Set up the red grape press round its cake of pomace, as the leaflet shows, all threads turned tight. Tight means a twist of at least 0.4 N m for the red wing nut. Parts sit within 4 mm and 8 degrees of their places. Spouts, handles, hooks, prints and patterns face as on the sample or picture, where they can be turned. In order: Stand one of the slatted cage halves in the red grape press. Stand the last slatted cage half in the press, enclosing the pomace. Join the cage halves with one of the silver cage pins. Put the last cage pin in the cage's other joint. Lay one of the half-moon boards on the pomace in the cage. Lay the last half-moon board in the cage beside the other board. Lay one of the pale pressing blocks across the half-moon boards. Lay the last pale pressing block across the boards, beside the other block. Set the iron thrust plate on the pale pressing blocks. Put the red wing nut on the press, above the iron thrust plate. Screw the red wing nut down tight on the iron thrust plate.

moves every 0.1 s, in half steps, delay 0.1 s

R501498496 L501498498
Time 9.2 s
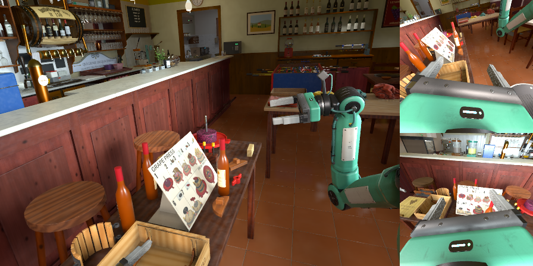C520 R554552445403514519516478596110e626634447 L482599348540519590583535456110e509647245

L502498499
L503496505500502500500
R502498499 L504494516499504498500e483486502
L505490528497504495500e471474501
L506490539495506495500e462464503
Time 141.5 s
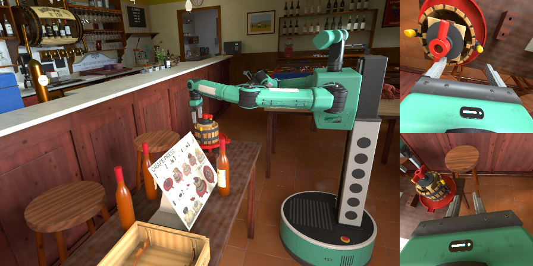C520 R551591678419558506508500600032e642590749 L488610620501600499470499405096e556564557

L558498523
L561500503
L558500482
L551500464
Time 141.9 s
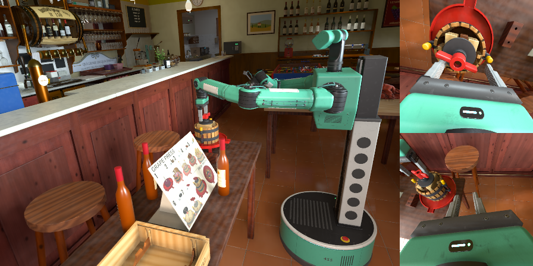C520 R551591678419558506508500600032e642590749 L500610625500600499470499404096e555564549

L534500447
L516500440
L491500440
L473498445
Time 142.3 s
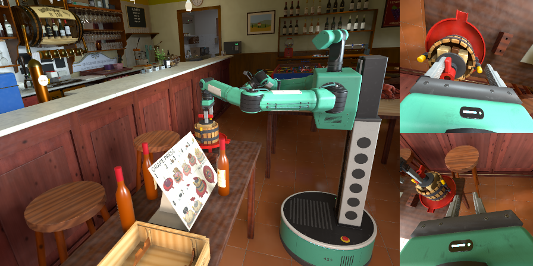C520 R551591678419558506508500600032e642590749 L505611616500600499470499404096e556565539

L457498460
L446498478
L444498500
L447498519
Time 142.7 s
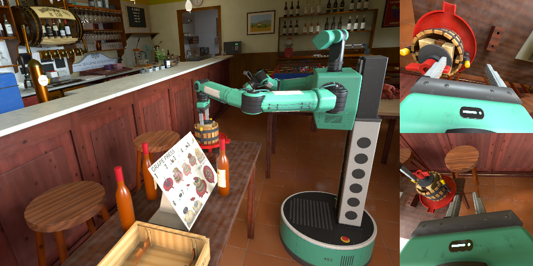C520 R551591678419558506508500600032e642590749 L497611608501600499470500405096e556565537

L459500539
L473500547
L488498532
hold
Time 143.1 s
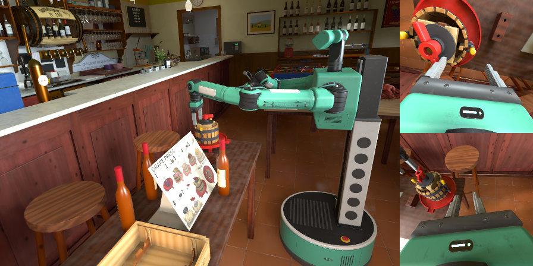C520 R551591678419558506508500600032e642590749 L488611614501600499470500405096e556564552

L502498501
hold
L503498503
L510498523
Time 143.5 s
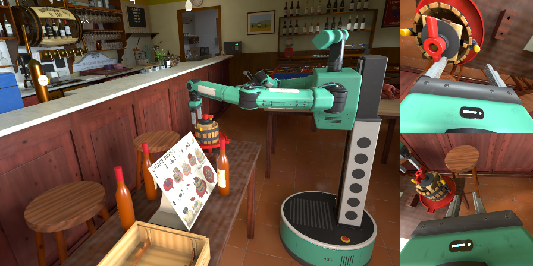C520 R551591678419558506508500600032e642590749 L487611616501600499470499404096e556564554

L520498544
L537500549
L550500538
L560500517
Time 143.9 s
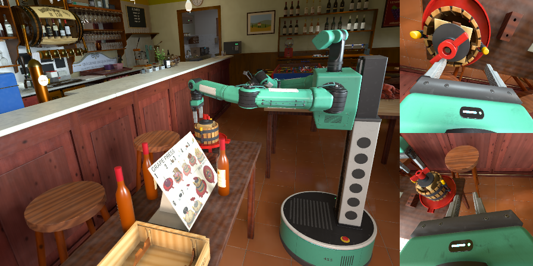C520 R551591679419558506508500600032e642590749 L490611623501600499470499404096e556564557

L563498498500500500500
L556498475
L546498458
L527500445e503502441
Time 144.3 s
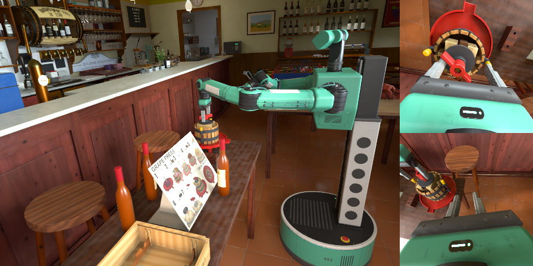C520 R551591678419558506508500600032e642590749 L502611624500600499471499404096e555565548

L507500440e505498450
L486498441
L470498449
L453498465
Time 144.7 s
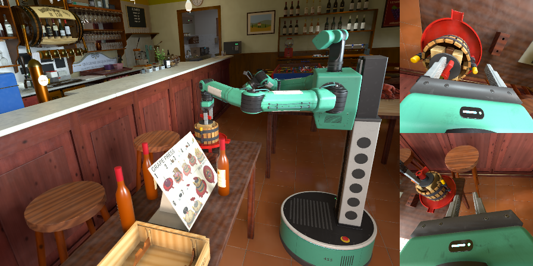C520 R551591678419558506508500600032e642590749 L503612611500600499470499404096e556565535

L446500484
L445500506
L451500522
L466498526
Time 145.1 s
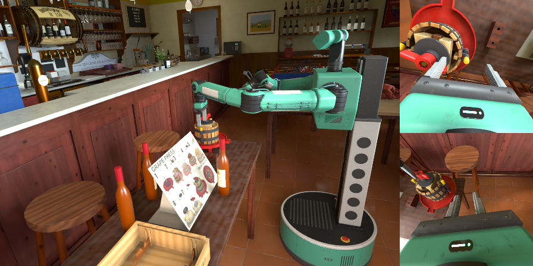C520 R551591678419558506508500600032e642590749 L492612609501600499470499405096e556565544

L482498522
L493496513
hold
hold
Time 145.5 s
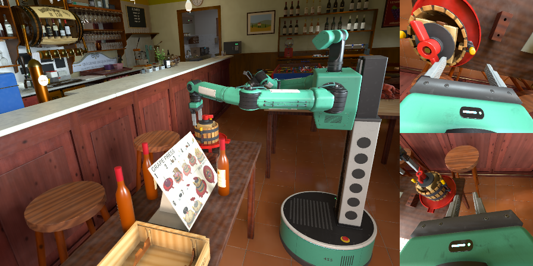C520 R551591678419558506508500600032e642590749 L488612613501600499470499404096e555564550

hold
L504498501
L500498506
L499498510
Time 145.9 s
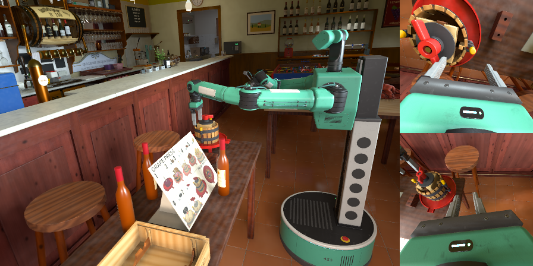C520 R551591678419558506508500600032e642590749 L488612613501600499471499404096e555564550

L501500513
L501500511
L501498511
L501498511
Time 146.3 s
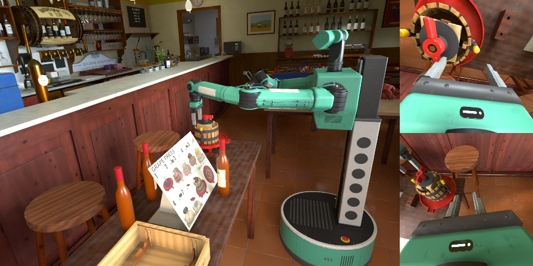C520 R551591678419558506508500600032e642590749 L487612616501600499470499405096e556564553

L503498511
L503498511
L504498509
L506498510
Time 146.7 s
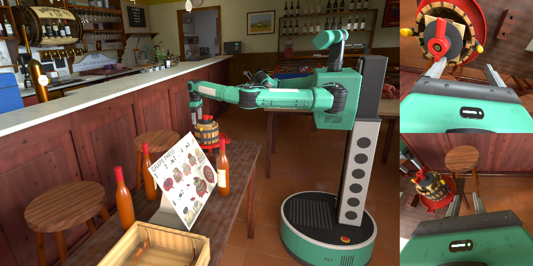C520 R551591678419558506508500600032e642590749 L487612618501600499470499405096e556564556

L506498510
L507498512
L507498512
L508498510
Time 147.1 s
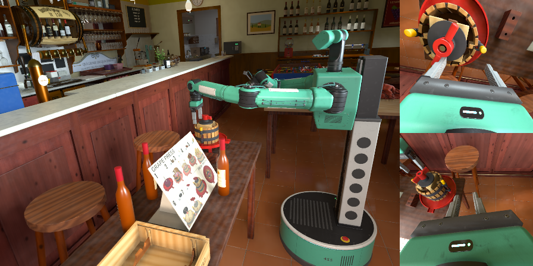C520 R551591678419558506508500600032e642590749 L488612621501600499470499404096e556564557

L508498508
L510498509
L510498509
L511498507
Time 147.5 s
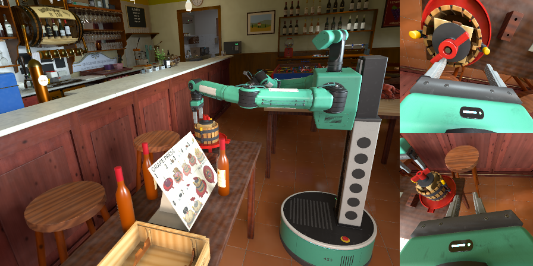C520 R551591678419558506508500600032e642590749 L489612623501600499470499404096e556564558

L511498507
L513498507
L513498507
L513498505
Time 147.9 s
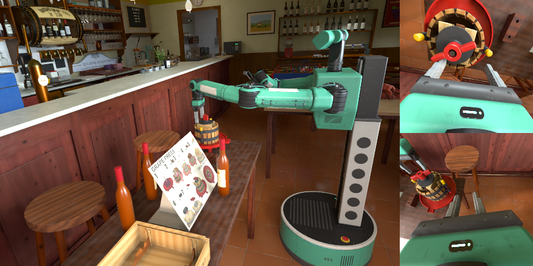C520 R551591678419558506508500600032e642590749 L491612624501600499470499404096e556564558

L514498504
L514498504
L514498504
L514498504
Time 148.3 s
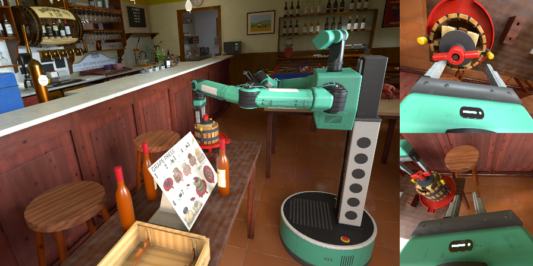C520 R551591678419558506508500600032e642590749 L493612625500600499471499404096e556564557

L514498502
L514498502
L514498502
L515498500
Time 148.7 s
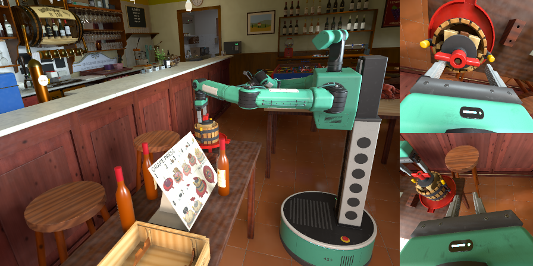C520 R551591678419558506508500600032e642590749 L495612626500600499470499404096e556564556

L515498498
L515498498
L515498498
L517498498
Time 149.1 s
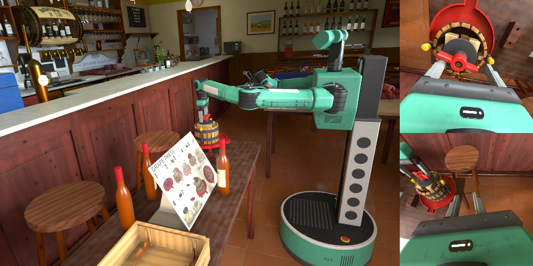C520 R550591678419558506508500600032e642590749 L497612626500600499471499404096e556565554

L519500497
L524500496
L504496499500500500500
hold
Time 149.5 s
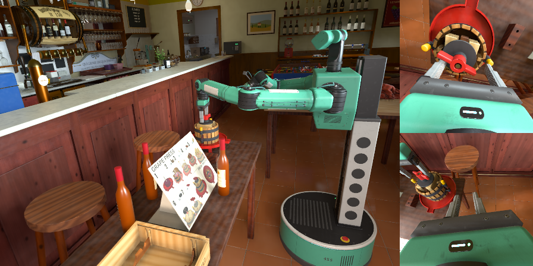C520 R550591679419558506508500600032e642590749 L498612625499600499473499404096e555565551

L502496499
hold
hold
hold
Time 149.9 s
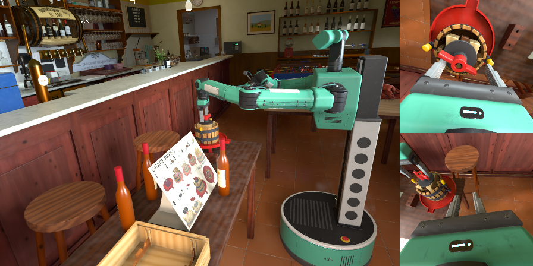C520 R551591679419558506508500600032e642590749 L498612626500600499473499404096e556565552

hold
L497496497498504499500
L490490497499506498500
L492468500
L496446499
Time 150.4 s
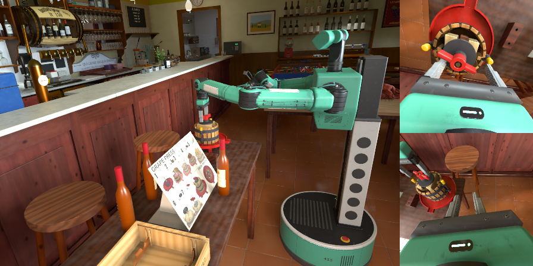C520 R551591678419558506508500600032e642590749 L497611625501600499471499404096e556564554

L496426484
L491420465
L480432441
L472450425
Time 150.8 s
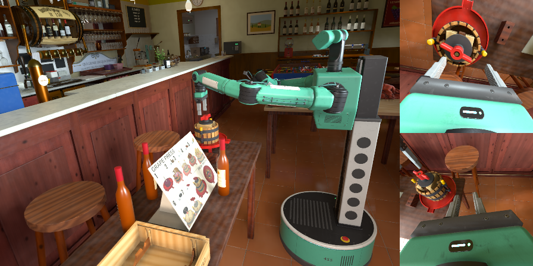C520 R551591679419558506508500600032e642590749 L495598623501600499470499405096e556558554

L470464418
L470474418
L478484434
L483490452
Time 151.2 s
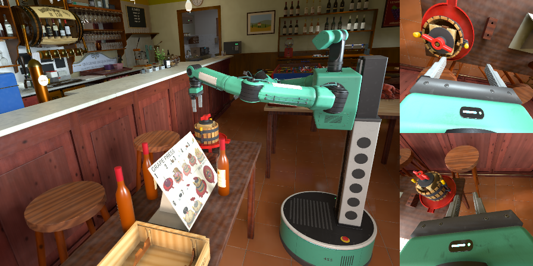C520 R551591678419558506508500600032e642590749 L488590607501600499470499405096e557554547

L492496475
hold
L502498499
hold
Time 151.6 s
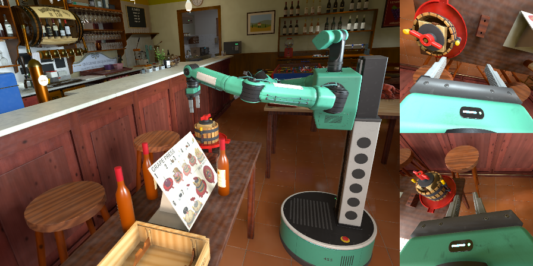C520 R551591678419558506508500600032e642590749 L486589600501600499470499405096e557553544

hold
hold
hold
hold
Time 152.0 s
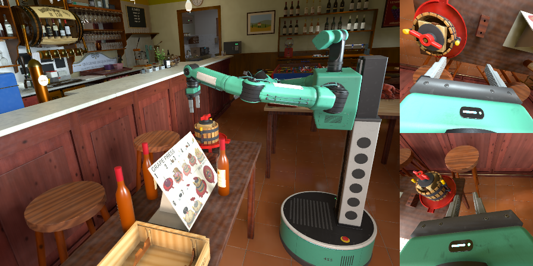C520 R551591678419558506508500600032e642590749 L486589600501600499470499405096e557553544

hold
hold
hold
hold
